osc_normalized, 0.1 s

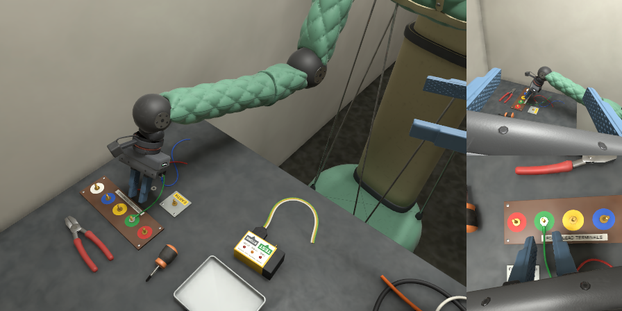R 899 -148 849, 45 17 -88, 35 -94 0, 22. L 626 285 1271, 41 -91 -7, -91 -40 -11, 110. Camera 1057 433 1585, -42 -54 -73, -79 61 0

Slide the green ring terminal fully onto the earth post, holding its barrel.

[0.008, -0.001, -0.013, 0.000, 0.000, 0.000, 0.60, 0.000, 0.000, 0.000, 0.000, 0.000, 0.000, -1.00]
